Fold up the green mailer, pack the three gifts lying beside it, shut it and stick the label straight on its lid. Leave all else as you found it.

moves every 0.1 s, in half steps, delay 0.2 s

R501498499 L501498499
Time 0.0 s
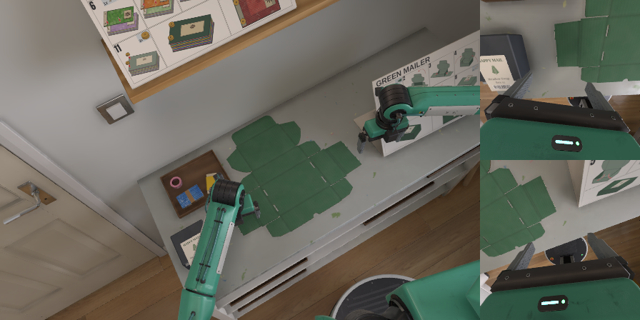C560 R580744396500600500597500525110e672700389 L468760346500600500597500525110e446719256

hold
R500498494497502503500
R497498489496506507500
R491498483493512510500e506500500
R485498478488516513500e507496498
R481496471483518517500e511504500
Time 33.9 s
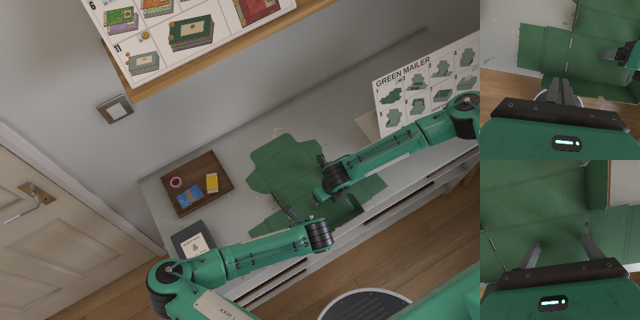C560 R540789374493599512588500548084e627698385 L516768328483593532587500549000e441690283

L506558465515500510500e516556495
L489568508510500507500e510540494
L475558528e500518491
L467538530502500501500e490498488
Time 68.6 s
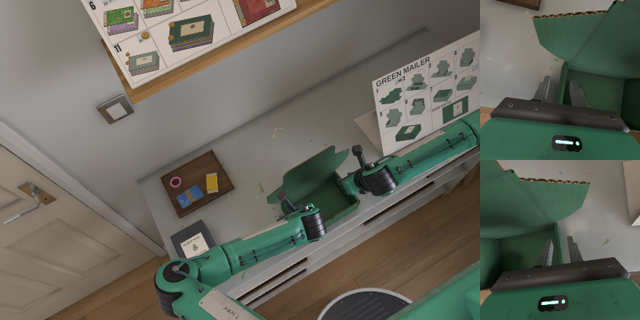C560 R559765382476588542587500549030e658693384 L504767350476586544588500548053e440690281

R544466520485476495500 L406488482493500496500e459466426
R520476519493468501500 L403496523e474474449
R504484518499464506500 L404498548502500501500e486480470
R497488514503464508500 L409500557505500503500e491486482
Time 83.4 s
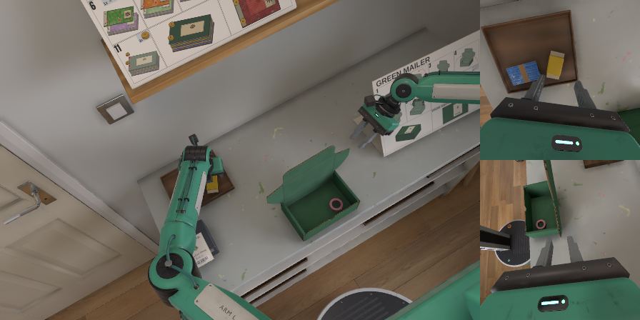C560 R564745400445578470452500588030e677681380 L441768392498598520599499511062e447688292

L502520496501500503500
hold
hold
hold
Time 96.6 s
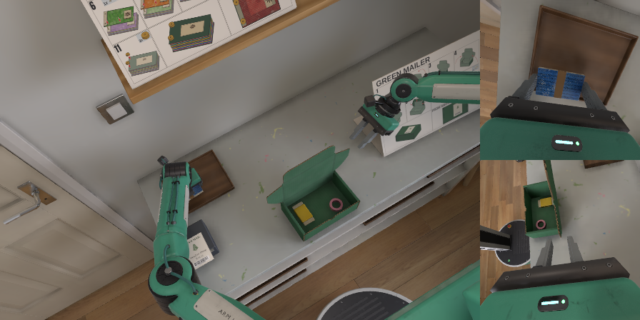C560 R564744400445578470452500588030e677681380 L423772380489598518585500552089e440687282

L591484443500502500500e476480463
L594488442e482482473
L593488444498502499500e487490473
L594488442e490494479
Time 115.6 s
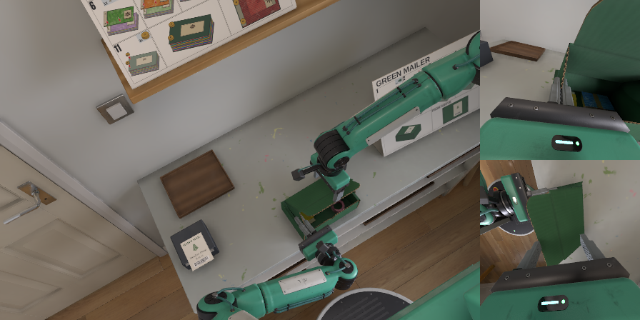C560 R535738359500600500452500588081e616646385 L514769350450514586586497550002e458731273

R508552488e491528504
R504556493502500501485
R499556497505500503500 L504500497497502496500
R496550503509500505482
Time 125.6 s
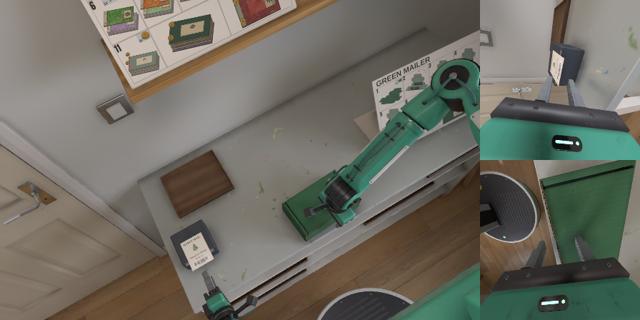C560 R541774351497600506451494587060e609668386 L442768307456531585514595473031e429686205

hold
R504502497 L501498503
R504490497e500492500 L496502512
R503474499498500499497e500478500 L488508523
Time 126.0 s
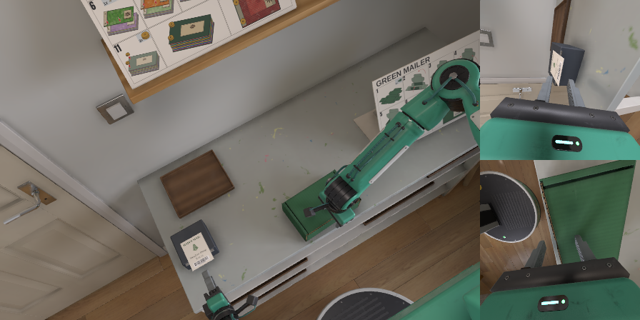C560 R541774351497600505451494587060e609668386 L442768308456531585514595473031e429686205

R500462504499510502500 L484508532500498500500
R499458511499522502500 L483508538
R500466513499530502500 L485504535
R497476514499534502495 L488498528500500500469
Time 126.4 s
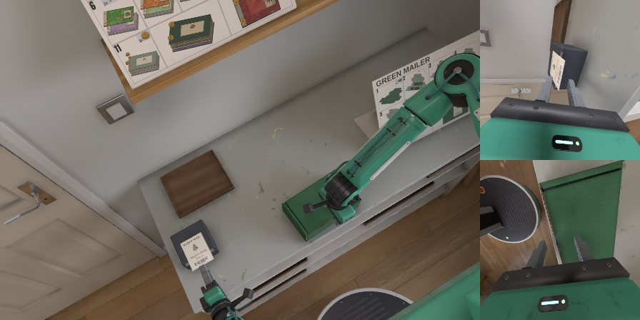C560 R541767352497600505458495591057e611663387 L438770315456531584515595473031e429687211

R497482514501536503500 L495498513
R496482516500534504500 L501496503
R498482517500534504500e513494502 L503482499501500503500
R498484517499536502495e504490500 L502468501503500504500
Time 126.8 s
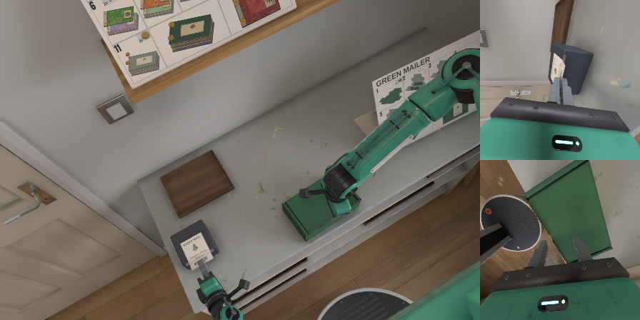C560 R539763355496600505483494598052e614662388 L436770319456530584515595473000e428688213

R497482514499536502500 L503444499507500504500
R497482514500534504497 L509428500509500505500
R498484517500534504500 L542440510507500504500
R497482519499536502500 L573460524
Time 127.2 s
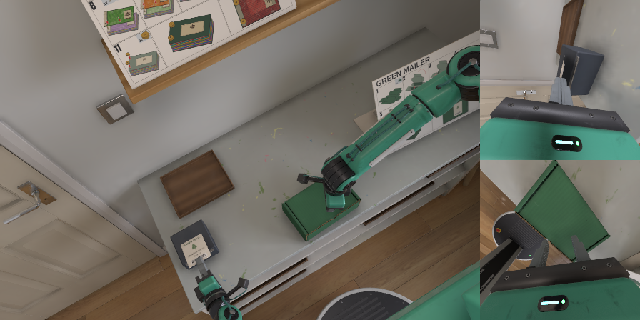C560 R538759359495600506510495599044e616660388 L436759319455526586512597477000e429685208

R497484519499536502500 L592480535504498502500e494536564
R496484516500534504495 L597494538e497548581
R496482516500534504500 L602498538e505556588
R499480515499536502500 L604498534502498501500e511560589
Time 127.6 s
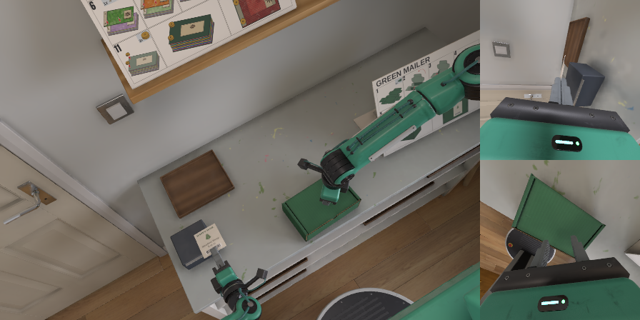C560 R537756363495600507537496593039e618660388 L454754326454523586511597480000e428691219

R499482515499536502500 L604496534e520564593
R496484516501534503495 L601498535501500503500e527564592
R496484516501534503500 L602498538503500504500e535566594
R498482517500536504497 L602498538504498502500e545566597
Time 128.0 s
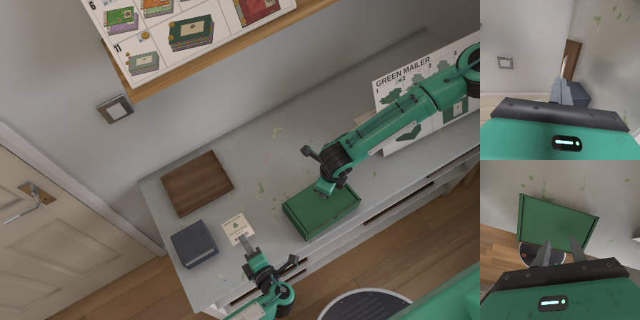C560 R536752367495600508560497580034e619658388 L476754334453522585511598481000e431705239

R499482515498536504500 L603498536e551562593
R499482515499534502500 L603498536e560560589
R498486513501530503500 L603498536502498501500e567558585
R497488510501524503500 L601498535e573552582
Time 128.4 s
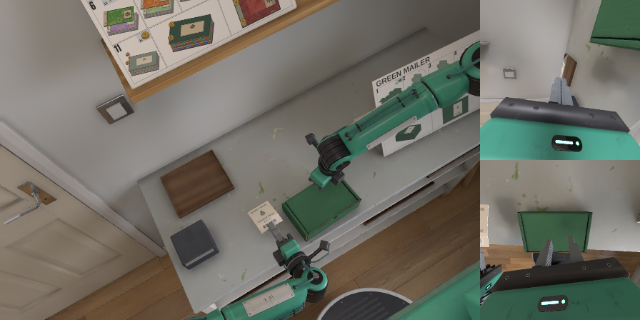C560 R535748371495600508580499561031e620657388 L498754342452521585510598482000e442719259

R499492506499514502500 L603500536502500501500e579548578
L601498535502500501500
L601498535502498501500e591564542
L599500534502498501500e602580511
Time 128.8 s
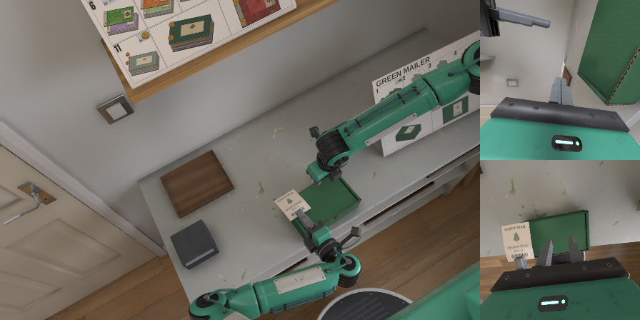C560 R535747372495599509586500551031e620656388 L520754351451519585509598484000e459730276

L595508530e603580496
L581518525502500501500e589554502
L553538515
L524552505502502501500
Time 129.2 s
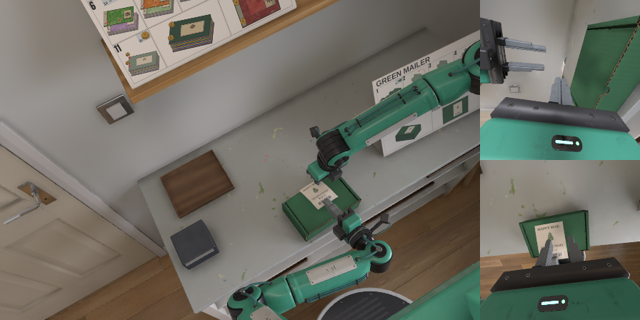C560 R535747372495599509586500551031e620656388 L540756358449518584509598484000e481746278

L505552498
L500538496
L500522496
hold
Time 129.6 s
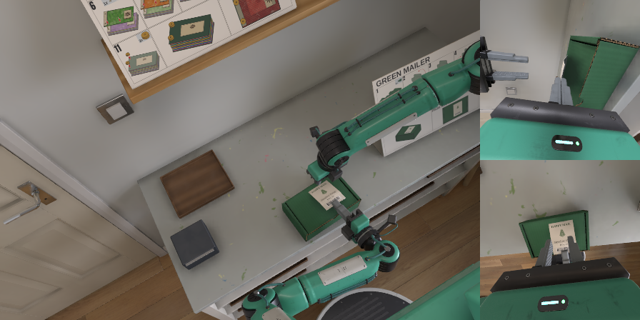C560 R535747372495599509586500551031e620656388 L543766359450517585509598485000e486749276

hold
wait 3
R500498496
hold
R499498497
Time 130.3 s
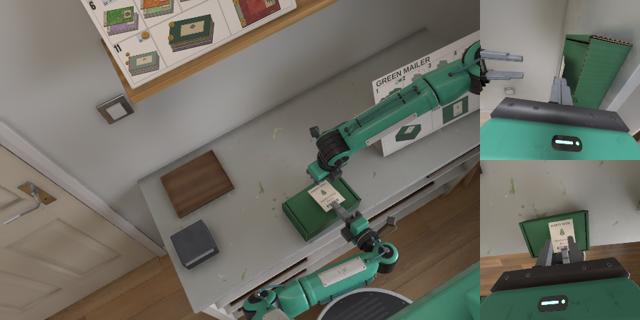C560 R535747372495599509586500551031e620656388 L543767359450517585509598485000e486749276

R499498497
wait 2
R500510500
R498526499
R497552501e482530500
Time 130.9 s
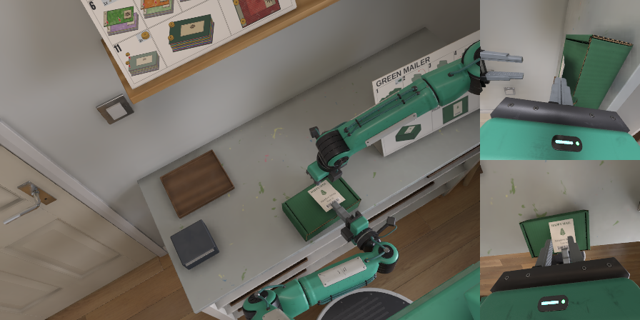C560 R534747372495599509586500551031e620657388 L543767359450517585509598485000e486749276

R497572505e482538500
R497578505
R498572504
R497556501
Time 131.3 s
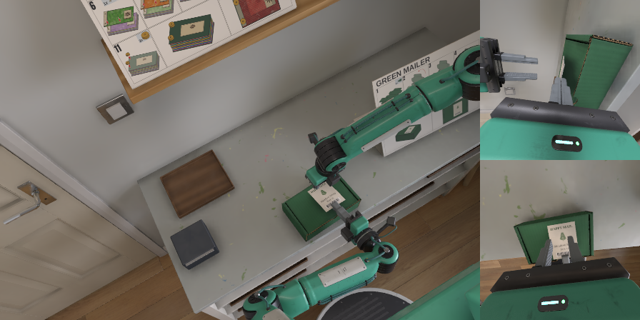C560 R534760373495599509586500551031e616665388 L543767359450518585509598485000e486749276

R500540500
R501526498
R502518496
R501510498
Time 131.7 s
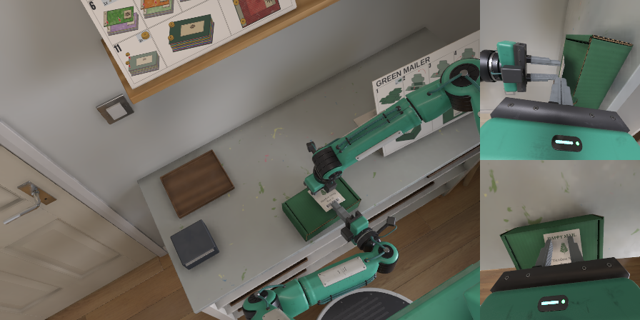C560 R534772374495599509586500551031e615672388 L543767359450517585509598485000e486749276

L501498498500500500512
hold
hold
hold
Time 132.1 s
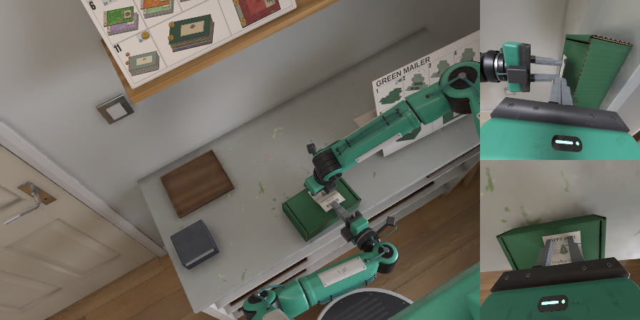C560 R533773374495599509586500551031e614672388 L543767359450518585509598485012e486749276

L501500498
L506498488
L515496474
L524494456e517522471
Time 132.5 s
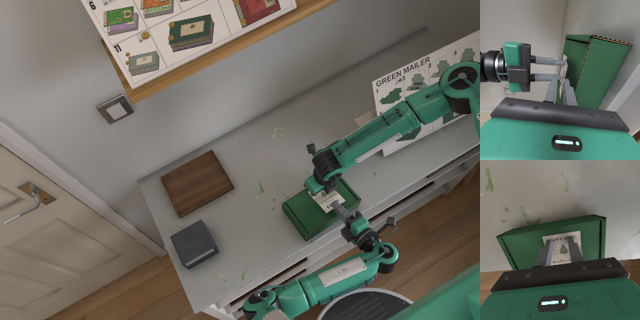C560 R533773374495599509586500551031e614672388 L543767359450518585509598485012e486749275

L526496453e526536448
L516516468e527534446
R502508496 L506534488e517520466
R505508489 L496534503
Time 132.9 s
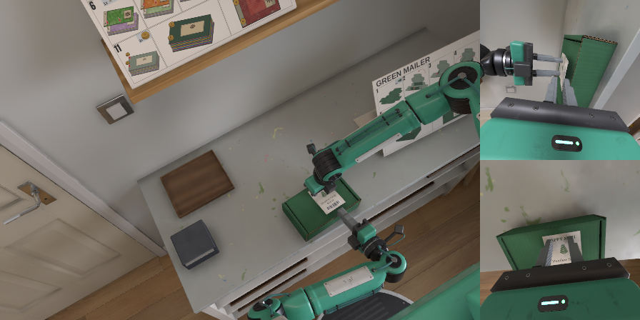C560 R534773374495599509586500551031e614672388 L548767350450518585509598485012e491756267

R512508477e500500500 L493522510
R519510467e500498500 L494510508
R523510460
R526510457
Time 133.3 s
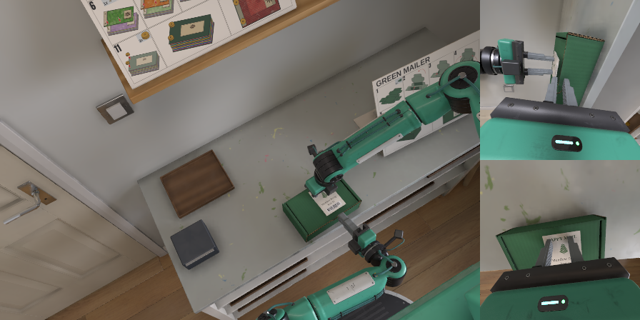C560 R535773372494599510586500551032e614671388 L548773351450517585509598485012e491756265

R526510457
R526510457
R526510457
R523510463
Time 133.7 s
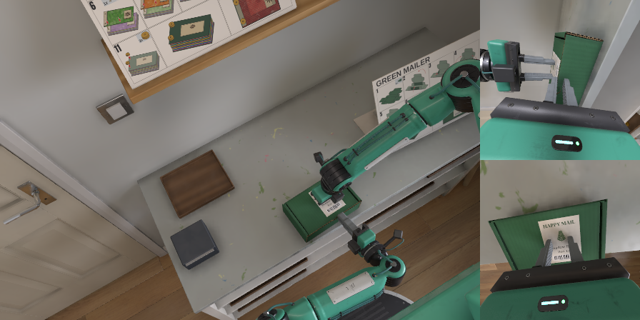C560 R539773364494599510586500551031e616671388 L548774351450518585509598485012e491756265

R521508468
R514508478
hold
hold
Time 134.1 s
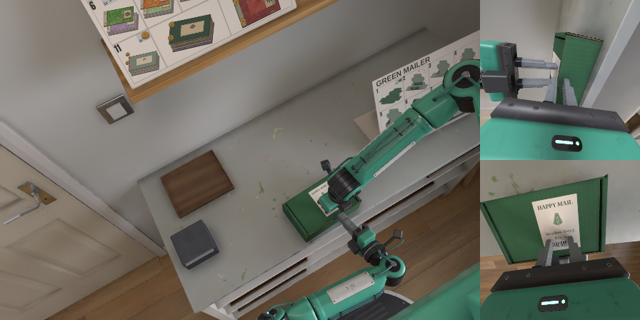C560 R543773358494599510586500551031e617672388 L548774351450518585509598485012e491756265

hold
R503494495498500499504 L507494486500500500510
R502478496498500499520e502484501 L511486470501500498532
R496446503e507462504 L495472453501498489500
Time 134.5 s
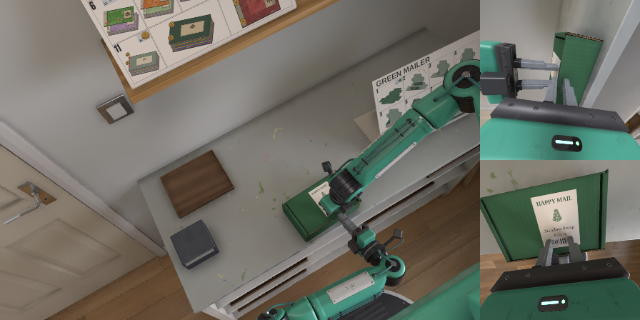C560 R543773358495599509586500551036e617672388 L548773350450518585509598485012e492757264

R494422508500500500517e513450502 L467460441499494479531e468502448
R485414521e513446500 L441456439497492471500e451500433
R479418532500500500516e512452499 L423456443497490467519e437492434
R476420539e510456498 L419454448497490465500e431480438
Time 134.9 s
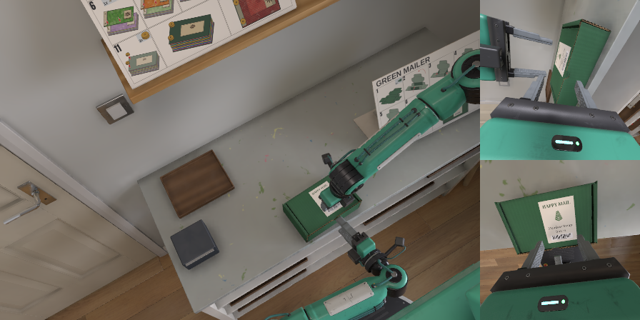C560 R542759360495599509586500551069e619662388 L542766339450526583523596484064e485757254

R479430537500500500505e506464496 L425458453497492470507e435476442
R485446526 L443468462498492477500e451478455
R490466515 L465478476499494484500
R496484507 L486488488
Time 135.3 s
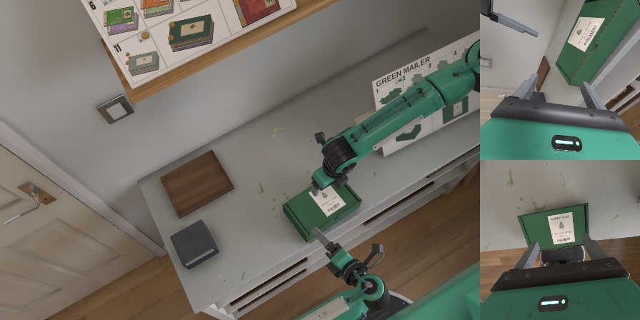C560 R537744368495599509586500551089e622653388 L526757329453539579546587484089e472752242

hold
hold
L501500498
hold
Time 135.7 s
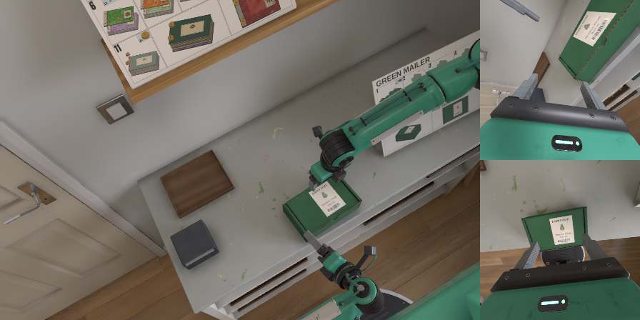C560 R536742369495599509586500551089e622652388 L524756327453541578549586484089e470752240

hold
hold
L502500501
hold
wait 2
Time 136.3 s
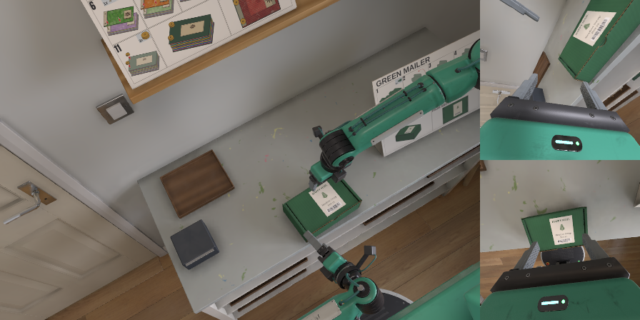C560 R536742369495599509586500551089e621652388 L524756328453541578549586484089e470752240

hold
hold
hold
hold
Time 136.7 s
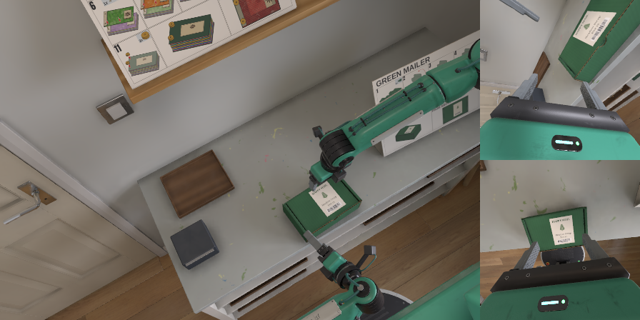C560 R536742369495599509586500551089e621652388 L524756328453541578549586485089e470752240

hold
hold
hold
hold
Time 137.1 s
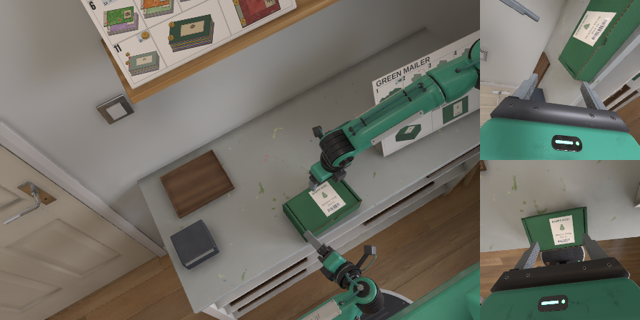C560 R536742369495599509586500551089e621652388 L524756328453541578549586485089e470752240

done
